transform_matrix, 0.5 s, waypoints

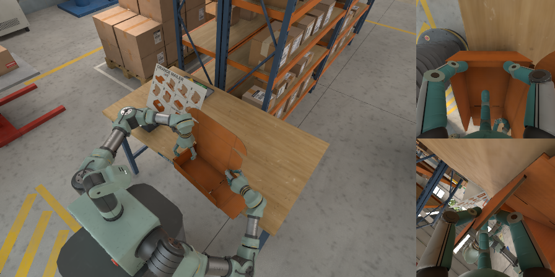R 557 -117 871, 37 88 -30, -93 34 -13, 2, tips 0 -16 146, 5 0 140, -5 -2 139. L 503 121 899, -1 1 -100, 91 41 0, 74, tips 0 45 147, 38 -23 147, -40 -23 147. Base. Camera -47 -450 1952, 51 39 -76, 62 -78 1
right matrix: 0.016 -0.930 0.367 0.557 -0.328 0.342 0.881 -0.117 -0.945 -0.134 -0.299 0.871; gripper: 0.002; thumb: 0.000 -0.016 0.146; index: 0.005 0.000 0.140; middle: -0.005 -0.002 0.139
left matrix: -0.405 0.914 -0.009 0.503 0.914 0.406 0.011 0.121 0.014 -0.004 -1.000 0.899; gripper: 0.074; thumb: 0.000 0.045 0.147; index: 0.038 -0.023 0.147; middle: -0.040 -0.023 0.147
base: 0.000 0.000 0.000

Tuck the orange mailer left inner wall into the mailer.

right matrix: 0.016 -0.930 0.368 0.558 -0.329 0.343 0.880 -0.117 -0.944 -0.135 -0.300 0.872; gripper: 0.003; thumb: 0.000 -0.011 0.144; index: -0.007 -0.004 0.132; middle: 0.007 -0.004 0.131
left matrix: -0.334 0.942 0.021 0.491 0.942 0.335 -0.003 0.087 -0.009 0.019 -1.000 0.930; index: 0.039 -0.022 0.147; middle: -0.039 -0.023 0.147
